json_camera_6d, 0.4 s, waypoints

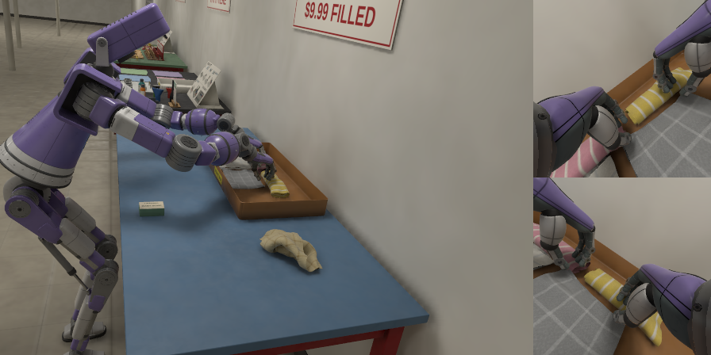R -16 -4 1736, 3 83 55, 87 -29 39, 18, tips 15 30 124, 21 63 126, 4 64 125, -13 64 122. L -47 -60 1855, 12 95 28, -99 12 1, 18, tips 15 -30 124, 21 -64 125, 4 -63 125, -13 -64 122. Base. Camera 694, 12 -92 -37
{"right": {"position": [-0.016, -0.004, 1.736], "rotation": [-0.486, -0.469, 0.738, 0.873, -0.294, 0.389], "gripper": 0.018, "thumb": [0.015, 0.030, 0.124], "index": [0.021, 0.063, 0.126], "middle": [0.004, 0.064, 0.125], "ring": [-0.013, 0.064, 0.122]}, "left": {"position": [-0.047, -0.060, 1.855], "rotation": [0.022, 0.283, -0.959, -0.993, 0.121, 0.013], "gripper": 0.018, "thumb": [0.015, -0.030, 0.124], "index": [0.021, -0.064, 0.125], "middle": [0.004, -0.063, 0.125], "ring": [-0.013, -0.064, 0.122]}, "base": [0.000, 0.000, 0.000]}

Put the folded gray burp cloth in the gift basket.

{"right": {"position": [-0.008, -0.025, 1.731], "rotation": [-0.486, -0.457, 0.745, 0.873, -0.277, 0.400], "gripper": 0.021, "thumb": [0.015, 0.030, 0.124], "index": [0.021, 0.064, 0.126], "middle": [0.004, 0.065, 0.125], "ring": [-0.013, 0.065, 0.122]}, "left": {"position": [-0.038, -0.081, 1.848], "rotation": [0.030, 0.298, -0.954, -0.996, 0.095, -0.002], "gripper": 0.021, "thumb": [0.015, -0.029, 0.124], "index": [0.021, -0.064, 0.125], "middle": [0.004, -0.065, 0.125], "ring": [-0.013, -0.065, 0.122]}, "base": [0.000, 0.000, 0.000]}
